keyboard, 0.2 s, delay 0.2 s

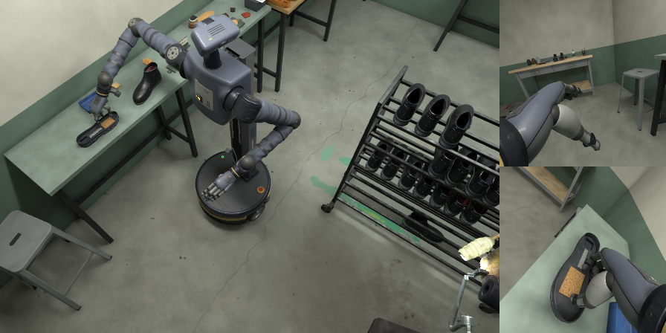R -789 1375 1165, -1 100 -2, -59 -2 -81, 39, tips 15 10 124, 15 83 125, 6 44 74, -10 41 65, -22 40 59. L -198 1415 757, -65 76 -8, 42 44 79, 96, tips 15 12 123, 21 -106 124, 4 -106 125, -13 -107 122, -28 -104 102. Base. Camera 2283, 0 85 53, 100 1 0

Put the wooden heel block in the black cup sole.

R> r2 x1
